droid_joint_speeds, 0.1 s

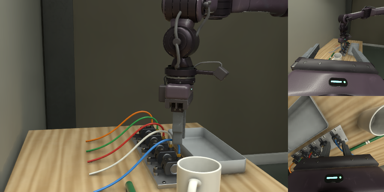R joints 89 6 -96 61 -84 2 -5, 560 -19 104, 0 0 -100, 50 86 0, 36. L joints 40 94 -58 96 10 66 -106, 501 337 318, 35 -93 -7, -93 -34 -16, 110. Torso joints 774. Base. Camera 844 664 333, -28 -94 -19, -96 28 1

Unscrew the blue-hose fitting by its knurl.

[-0.01, -0.01, -0.15, 0.03, 0.13, 0.06, 0.40, 0.67, -0.01, -0.01, -0.01, -0.01, 0.00, 0.00, -0.02, 0.00, 0.009, 0.000, 0.000, 0.00]
